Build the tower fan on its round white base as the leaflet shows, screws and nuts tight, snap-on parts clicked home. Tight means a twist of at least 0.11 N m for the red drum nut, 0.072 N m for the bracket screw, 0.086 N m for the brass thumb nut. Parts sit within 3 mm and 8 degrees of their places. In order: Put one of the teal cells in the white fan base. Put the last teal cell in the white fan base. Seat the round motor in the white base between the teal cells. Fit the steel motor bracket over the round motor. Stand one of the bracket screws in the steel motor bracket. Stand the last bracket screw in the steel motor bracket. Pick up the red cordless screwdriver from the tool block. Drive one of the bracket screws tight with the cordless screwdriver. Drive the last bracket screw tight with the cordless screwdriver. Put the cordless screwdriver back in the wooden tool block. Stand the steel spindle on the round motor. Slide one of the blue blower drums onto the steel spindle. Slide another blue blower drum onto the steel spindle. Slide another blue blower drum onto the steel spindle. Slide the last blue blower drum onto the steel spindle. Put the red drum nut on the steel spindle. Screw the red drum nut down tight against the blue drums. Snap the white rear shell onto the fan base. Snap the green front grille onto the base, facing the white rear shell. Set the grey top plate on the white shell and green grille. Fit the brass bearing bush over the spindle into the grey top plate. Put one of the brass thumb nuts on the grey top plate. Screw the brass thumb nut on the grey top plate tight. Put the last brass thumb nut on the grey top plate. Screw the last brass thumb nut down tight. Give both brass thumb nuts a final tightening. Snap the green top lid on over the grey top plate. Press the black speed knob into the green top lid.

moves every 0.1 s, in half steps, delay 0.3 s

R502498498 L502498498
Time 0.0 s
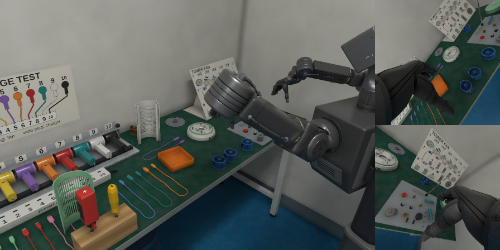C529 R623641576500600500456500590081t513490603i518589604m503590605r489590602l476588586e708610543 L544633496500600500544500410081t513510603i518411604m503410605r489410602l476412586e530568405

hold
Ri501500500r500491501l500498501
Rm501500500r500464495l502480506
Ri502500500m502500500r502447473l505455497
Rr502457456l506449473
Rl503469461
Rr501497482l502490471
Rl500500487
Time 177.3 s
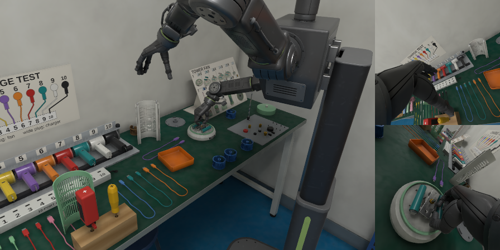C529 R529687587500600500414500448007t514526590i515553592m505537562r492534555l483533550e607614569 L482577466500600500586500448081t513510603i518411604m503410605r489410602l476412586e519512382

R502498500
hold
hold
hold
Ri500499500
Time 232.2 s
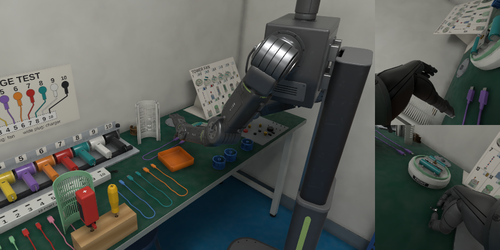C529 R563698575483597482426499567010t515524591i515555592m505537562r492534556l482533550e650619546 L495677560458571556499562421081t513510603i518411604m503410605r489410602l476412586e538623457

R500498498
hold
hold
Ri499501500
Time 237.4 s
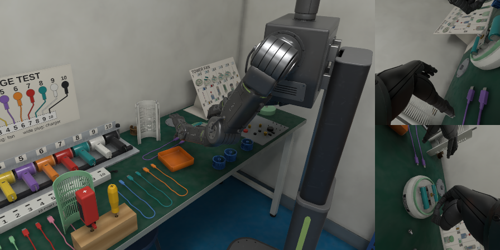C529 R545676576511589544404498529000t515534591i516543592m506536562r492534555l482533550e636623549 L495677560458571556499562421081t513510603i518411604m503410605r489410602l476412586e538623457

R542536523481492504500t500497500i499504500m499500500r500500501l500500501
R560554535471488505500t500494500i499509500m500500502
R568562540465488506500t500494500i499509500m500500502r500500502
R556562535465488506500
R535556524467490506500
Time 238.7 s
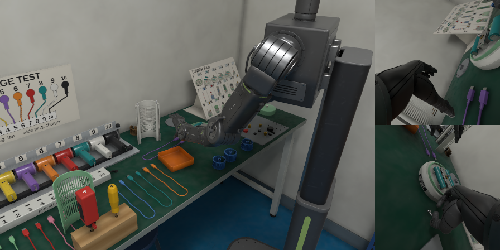C529 R556692584503598517402500518005t514527590i515552591m505536562r492534556l482533550e643613563 L495677560458571556499562421081t513510603i518411604m503410605r489410602l476412586e538623457

R499504490562502489500
R501504490568504486500
R501504490572504486500e477552389
R501506492568504486500
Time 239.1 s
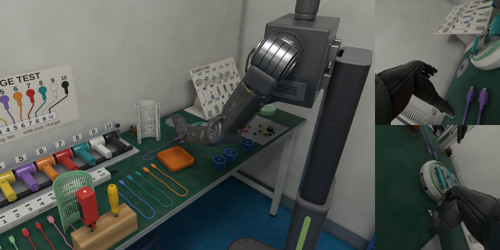C529 R556693583505597526402500518005t514527590i515552591m505536562r492534556l482533550e643616558 L495677560458571556499562421081t513510603i518411604m503410605r489410602l476412586e538623457

R499510492554502490500
R499512494537502494500
R499518494
R496520496i500501501
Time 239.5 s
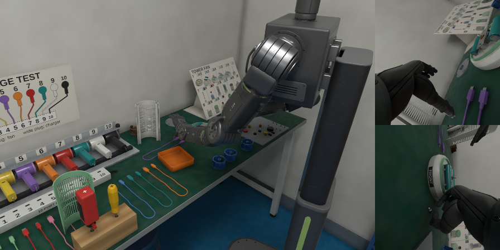C529 R557693584512580559402500520005t514527590i515552591m505536562r492534556l482533550e640624541 L495677559458571556499562421081t513510603i518411604m503410605r489410602l476412586e538622457

R498522496
R496522498i500502501
hold
hold
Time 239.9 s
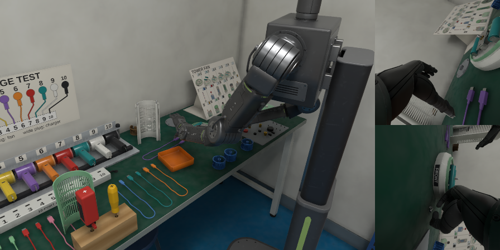C529 R557694583513570570402498521004t514527590i515551591m505536562r492534556l482533550e637627535 L495676559458571557499562421081t513510603i518411604m503410605r489410602l476412586e538622458

R494518499501500490500
Ri500503500
hold
hold
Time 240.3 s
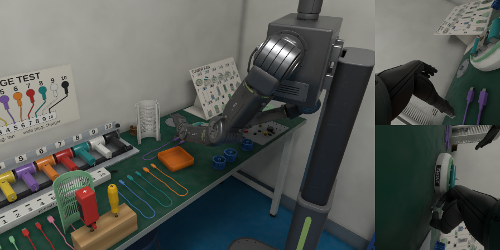C529 R557695583512570570402495521005t514527590i515551592m505536562r492534556l482533550e637627534 L496676559458571557499562421081t513510603i518411604m503410605r489410602l476412586e538622458

R494502499
R494490499i500503501
R494488499
Ri500504501
hold
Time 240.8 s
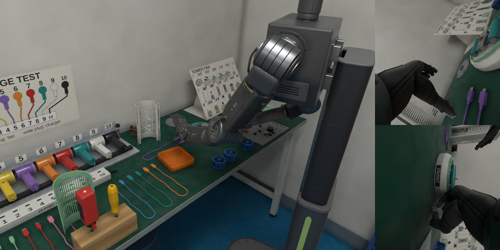C529 R557695583512570570402496520005t514527590i515552591m505536562r492534556l482533550e638627534 L496676559458571556499562421081t513510603i518411604m503410605r489410602l476412586e538622458

R498496498
hold
hold
R500494498498500500500i499503500
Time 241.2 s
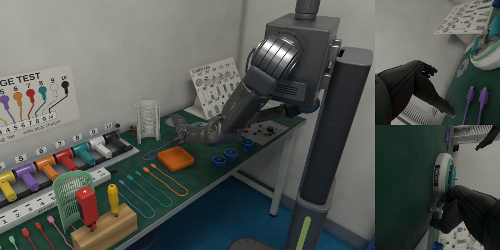C529 R557693583514570570402499520005t514527590i515552592m505536562r492534556l482533550e638627535 L495677559458571556499562421081t513510603i518411604m503410605r489410602l476412586e538622458

R504492498490500503500
R506492501471498511500
R505494505451498520500i500500501
R505496509436498527500i500498500
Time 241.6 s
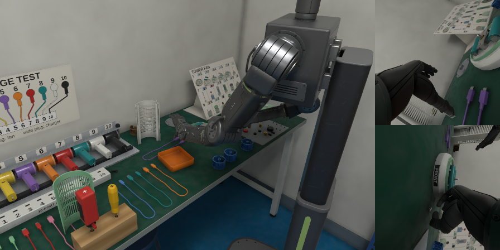C529 R557693583514570570402500520005t514527590i515553592m505536562r492534556l482533550e638627535 L495677559458571556499562421081t513510603i518411604m503410605r489410602l476412586e538622458

R503498510430496530500i500497500
R503498512428496532500
R501498512428496530500
R503500512436498527500
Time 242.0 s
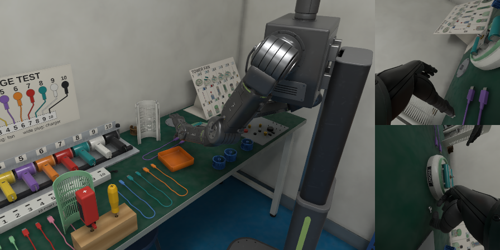C529 R557693584505587549402495520006t514527590i514554592m505536562r492534556l482533550e643623542 L495677559458571556499562421081t513510603i518411604m503410605r489410602l476412586e538622457

R503506512451500520500
R503512508468502512500
R501514506
R502512502
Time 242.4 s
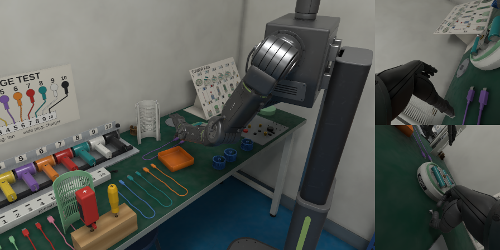C529 R556694584489598514403487521005t514527590i515553592m505536562r492534556l482533550e645614560 L495677560458571556499562421081t513510603i518411604m503410605r489410602l476412586e538622457

hold
hold
hold
hold
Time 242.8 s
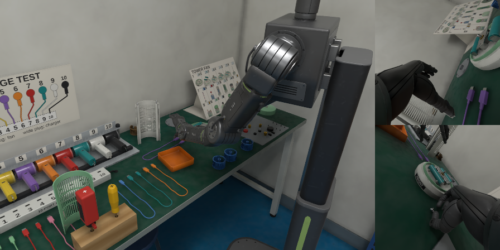C529 R556696585486599504404485523005t514527590i515553592m505536562r492534556l482533550e642610566 L495677560458571556499562421081t513510603i518411604m503410605r489410602l476412586e538622457

R500500496
R500502496500500498500
R500504496
R500506498498500496500
R502506498498500496500
R502502498
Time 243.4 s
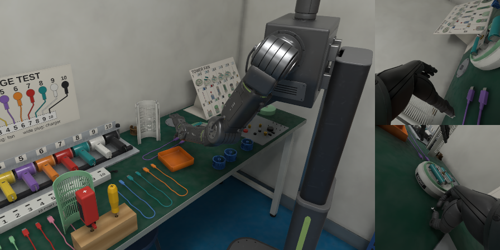C529 R557697585486599504404486523005t514527590i515553592m505536562r492534556l482533550e642610567 L495677560458571556499562421081t513510603i518411604m503410605r489410602l476412586e538622457

hold
hold
Ri500497500
Rt500503501i501494500
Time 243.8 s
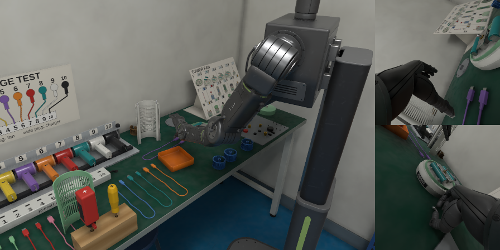C529 R557698585488599503404488523005t514527590i515553592m505536562r492534556l482533550e641610567 L495677560458571556499562421081t513510603i518411604m503410605r489410602l476412586e538622457

hold
Rt500504500i501494499
Rt500504500i501494499
hold
Rt500504500
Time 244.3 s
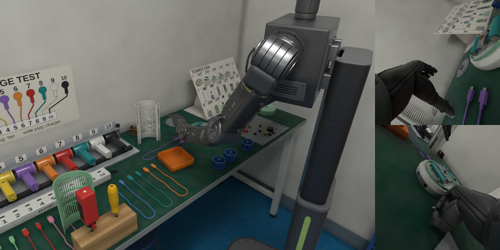C529 R557698585488599503404488523000t514529591i516547592m505536562r492534556l482533550e641610567 L495677560458571556499562421081t513510603i518411604m503410605r489410602l476412586e538622457

Rt500501499
Rt500503497i500497497m500500498r500500498l500500499
Rt501502497m500500497l501500498
Rt501504498i501496498r500500497
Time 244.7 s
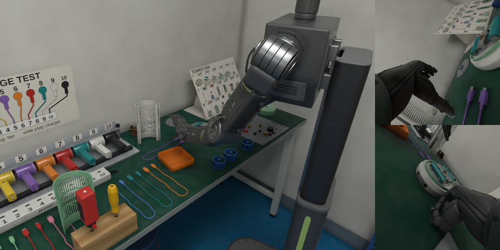C529 R557698585488599503404488523000t514532591i516544592m505536562r492534556l482533550e641610567 L495677560458571556499562421081t513510603i518411604m503410605r489410602l476412586e538622457

Rm500500497l501500498
Rt501504499r500500498l500500498
Rm500500498
Ri500497498r500501498l500501499
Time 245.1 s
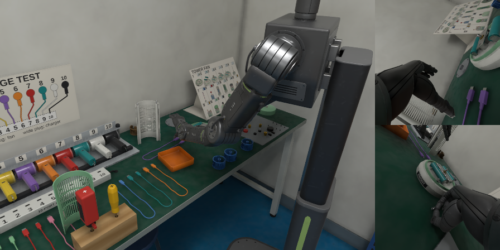C529 R557698585488599503404488523000t514531590i516543591m505537560r492534553l483533548e641610567 L495677560458571556499562421081t513510603i518411604m503410605r489410602l476412586e538622457

hold
hold
R507500493500506500500
R517500490500514500500
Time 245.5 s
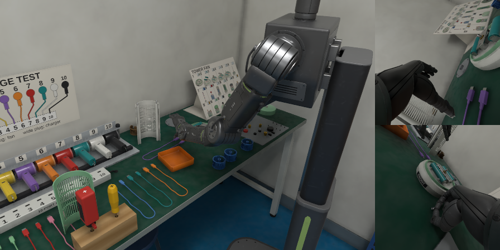C529 R557698585488599503404488523000t515531591i516543592m505537557r492534551l482533546e641610567 L495677560458571556499562421081t513510603i518411604m503410605r489410602l476412586e538622457

R526500485500518500500
R532498486500522500500
R532498486502522500500
R529500489502522500500
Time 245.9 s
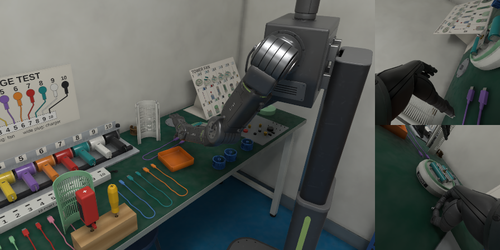C529 R558698584488599503405488527000t515531591i516543592m505537557r492535551l482534546e642611565 L495677560458571556499562421081t513510603i518411604m503410605r489410602l476412586e538622457

R523500493502516500500
Rt500504498i500496498m500500499
hold
Rt500503498i501497498
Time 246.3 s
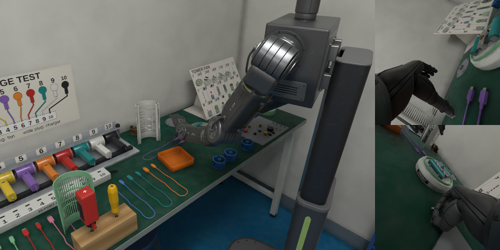C529 R563698582489599505409488538000t515531591i516543592m506537557r492535551l482534546e648614556 L495677559458571556499562421081t513510603i518411604m503410605r489410602l476412586e538622457

hold
Rm500500501
Rt500502499i500498499
Rt500500501i499500500m500500499
